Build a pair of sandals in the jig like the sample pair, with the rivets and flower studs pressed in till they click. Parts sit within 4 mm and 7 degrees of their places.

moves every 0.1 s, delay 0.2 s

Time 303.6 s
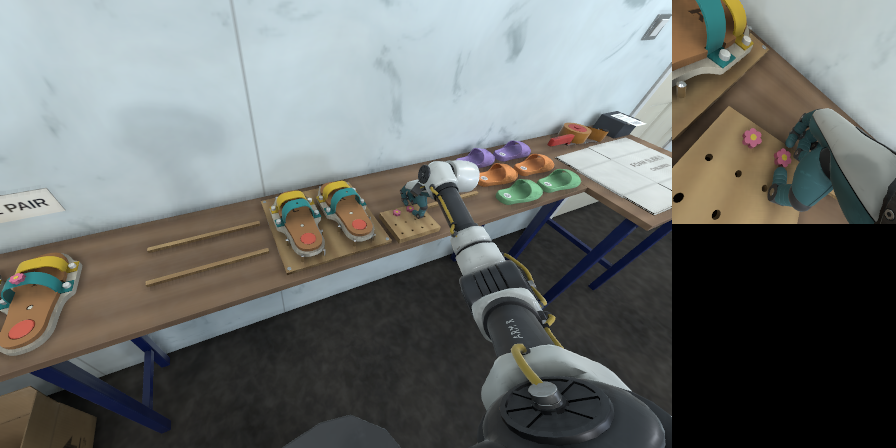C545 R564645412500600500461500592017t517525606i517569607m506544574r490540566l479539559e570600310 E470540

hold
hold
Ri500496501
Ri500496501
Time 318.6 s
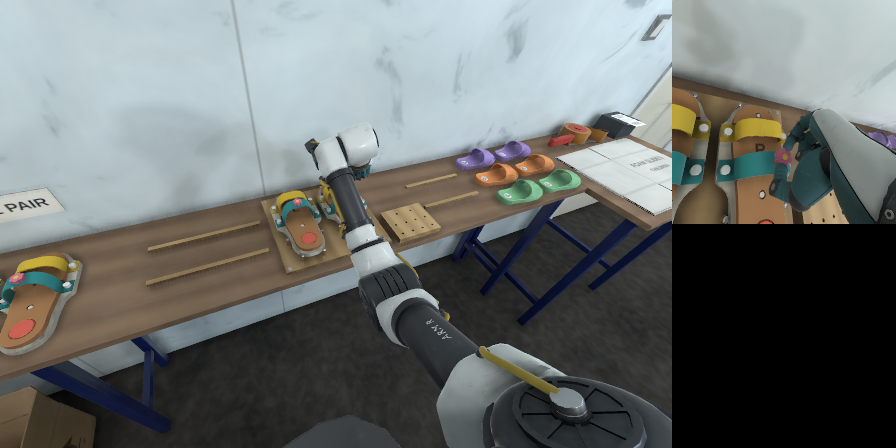C545 R514622408500600500511500599009t518529606i518562608m506544568r490542560l478541554e528607313 E470540

R500501498
R500501499
R500502499
R500502499
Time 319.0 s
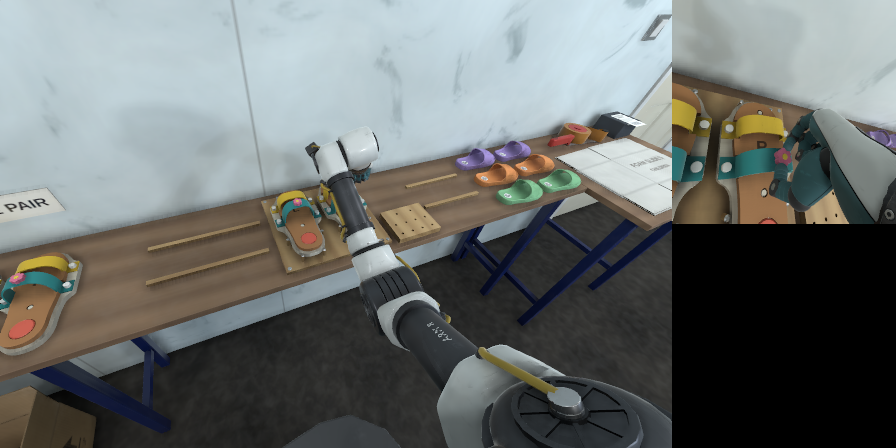C545 R514624408500600500511500599009t518529606i518562608m506544568r490542560l478541554e528608312 E470540

hold
hold
hold
Rt500501500i500498499
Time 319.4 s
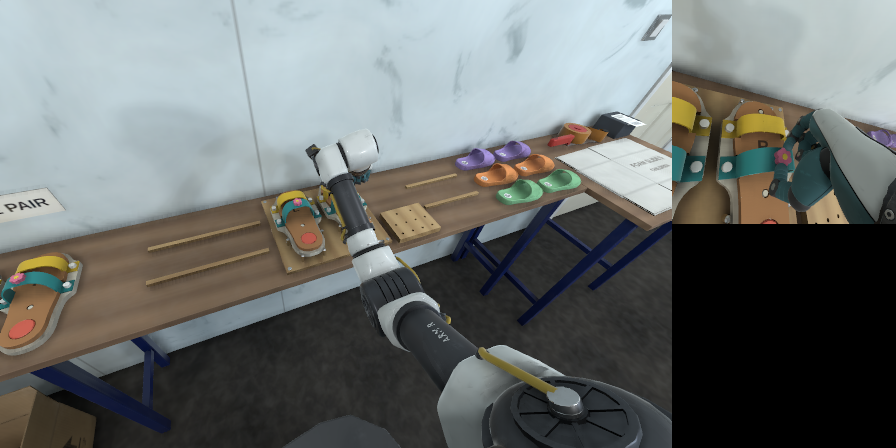C545 R514625408500600500511500599009t518529606i518562608m506544568r490542560l478541554e529608312 E470540

Rt500501500i500499500
Rt500498500i500502500
Rt500495500i500504500
Rt500494501i500505500
Rt499496500i499505500
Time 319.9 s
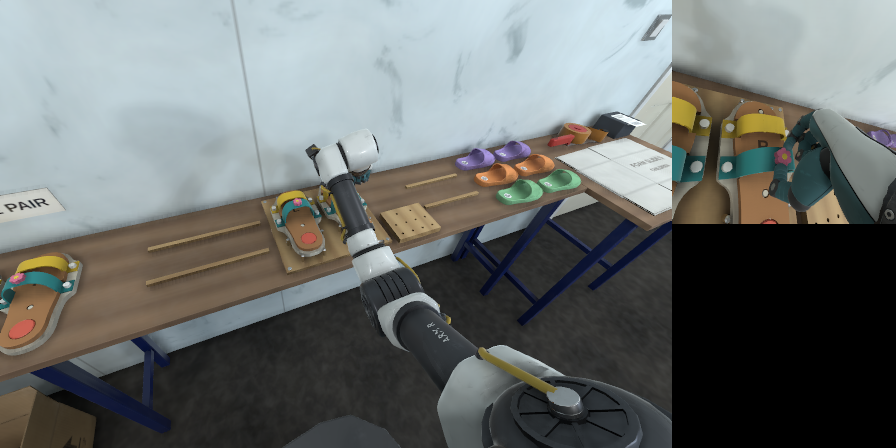C545 R514625408500600500511500599012t518527607i518564608m506544568r490542560l478541554e529608312 E470540

Rt499500500m500499503r500500502l500499502
Rm500499505l501498503
R500496499t500501499m500500505l500499504
R500491501502500499500m500500504r500500502l501499502
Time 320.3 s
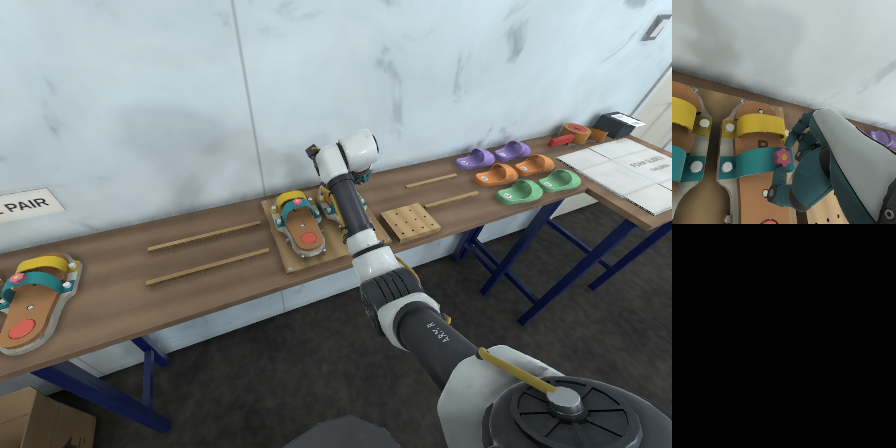C545 R514625408500600500511500599017t517525607i517569608m506543571r490542562l479539557e529608312 E470540

R500488505503501499500l500500502
R500490509505501500500r500500502
R501494510505501500500
R501498508504501500500r500499501
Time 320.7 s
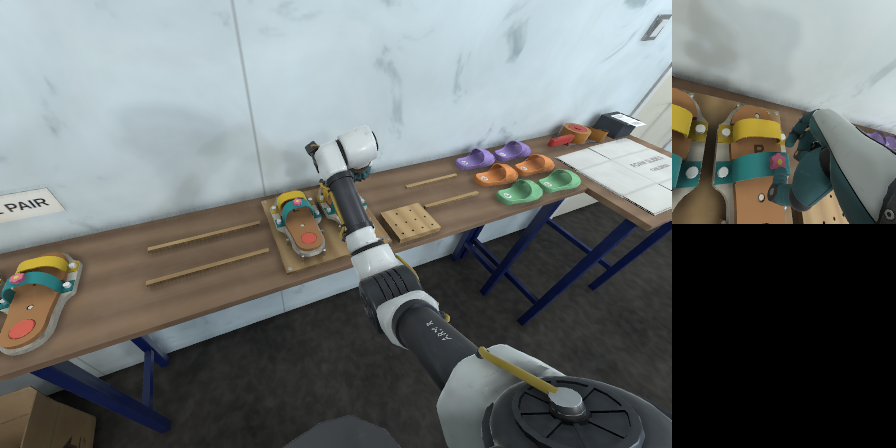C545 R515622411501600504512495599016t517525606i517569608m506543574r490542564l479539559e528607313 E470540

R500501504r500499501
R499504500501500500500
R499505498r500499501
R500506498
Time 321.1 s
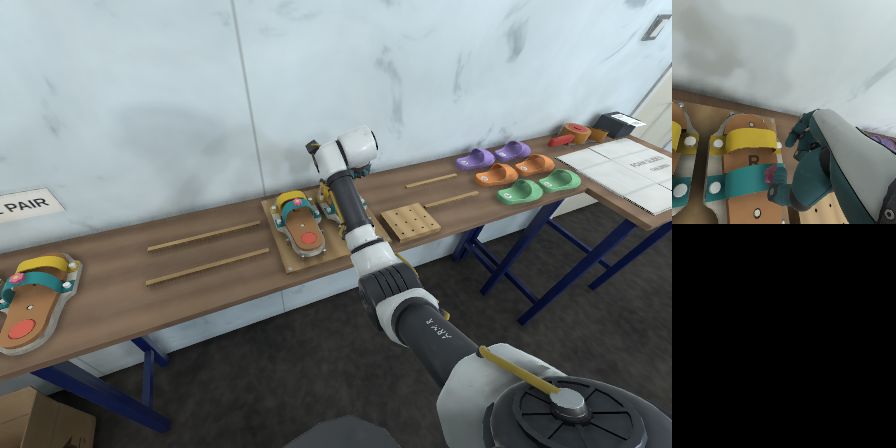C545 R515623413501600507513493599016t517525606i517569608m506543574r490541565l478539559e528606313 E470540

R500508499t500500501
R500511499t500499502
R500513499
R500516499t501498503
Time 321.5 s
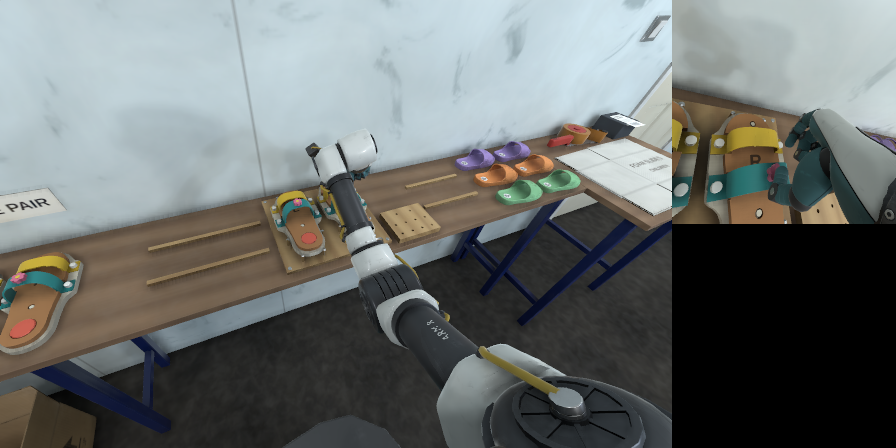C545 R515624414501600508512492599015t517526604i517569608m506543574r490540566l479539559e528607313 E470540

R500517499t501498504
R501518499
R501519500t501497505
R500519500t501496506
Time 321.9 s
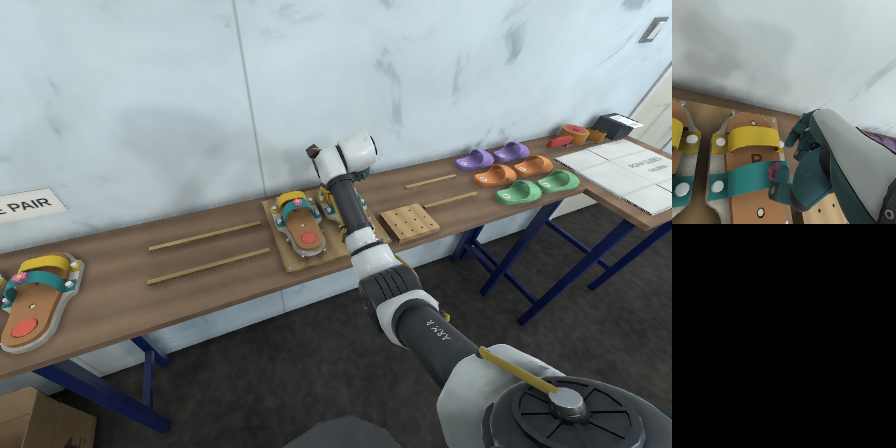C545 R515624415500600508513492599014t517527603i517569608m506543574r490540566l479539559e528607314 E470540

hold
Rt501495507
hold
R500517500t501494508
R500509499t501493508
R501499499t500487508i499506499
R501486499500500499500t497474511i498515508
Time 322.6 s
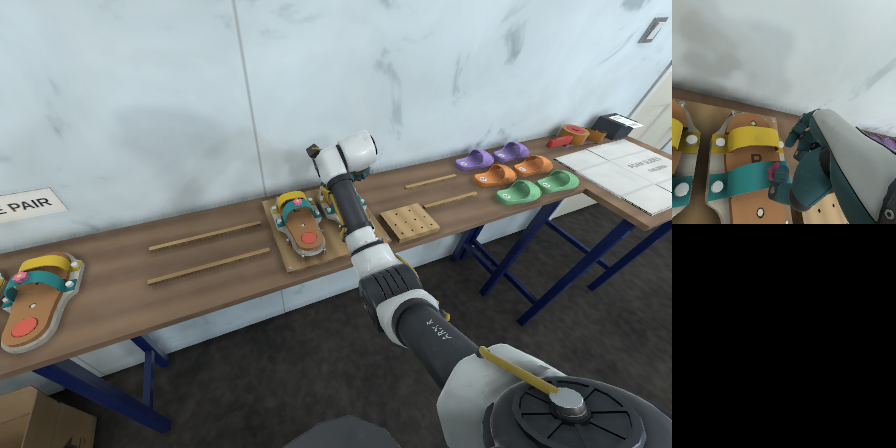C545 R515624415500600507513493599015t517526604i517569608m506543574r490540566l479539559e528607315 E470540

R503475497t496472509
R513469494t495478506
R525469492t500499501
R533473491t501509499
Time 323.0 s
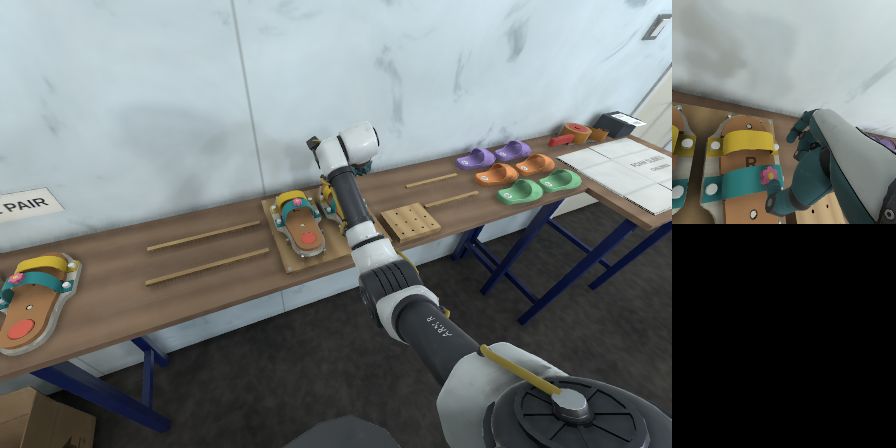C545 R516618413501600506513493599046t515502616i515583616m506543574r490540566l479539559e529604314 E470540

R533475492
R526480494t501506499
R518486496
R509492497
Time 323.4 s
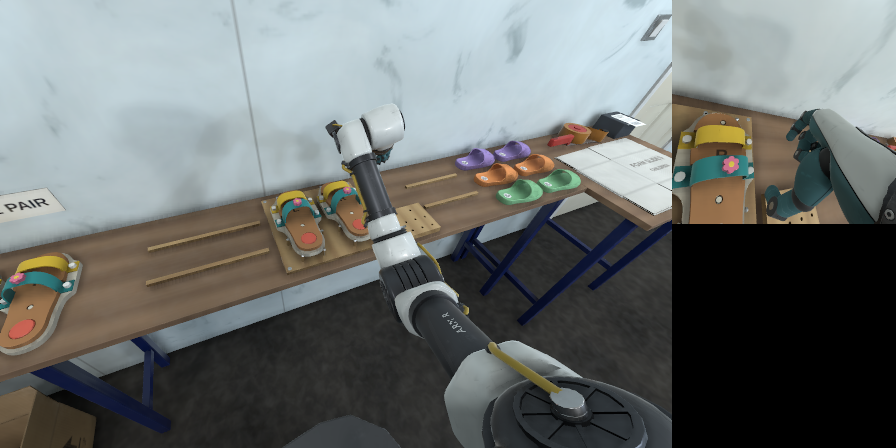C545 R529607410501600507513492599041t515508616i515584616m506543574r490540566l479539559e540603316 E470540

hold
hold
hold
hold
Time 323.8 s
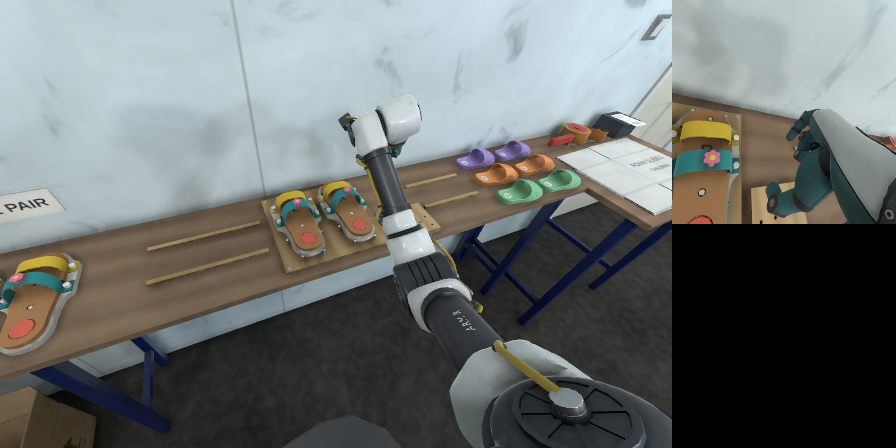C545 R532605410501600507512493599040t515509616i515584616m506543574r490540566l479539559e543602316 E470540

hold
hold
hold
hold
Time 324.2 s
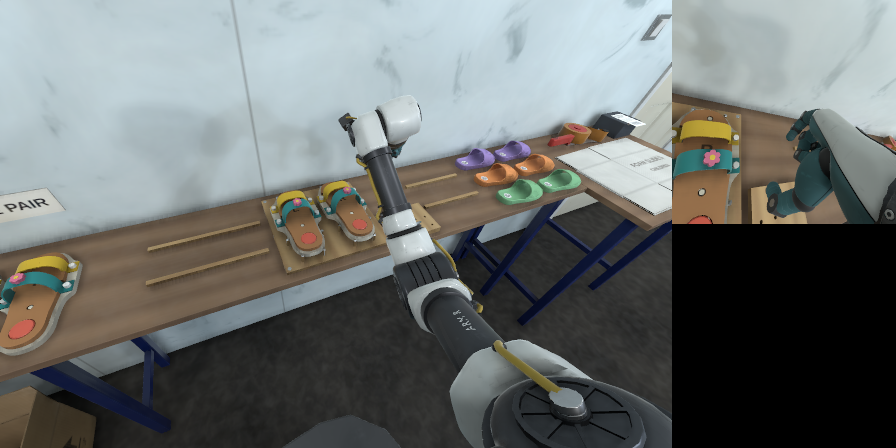C545 R532605410501600507512493599040t515509616i515584616m506543574r490540566l479539559e542602316 E470540

hold
hold
hold
hold
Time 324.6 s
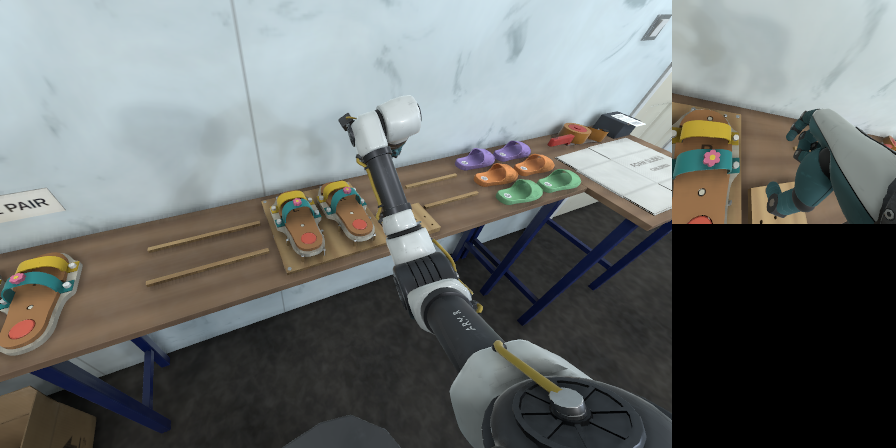C545 R532605410501600507512493599040t515509616i515584616m506543574r490540566l479539559e542602316 E470540

done
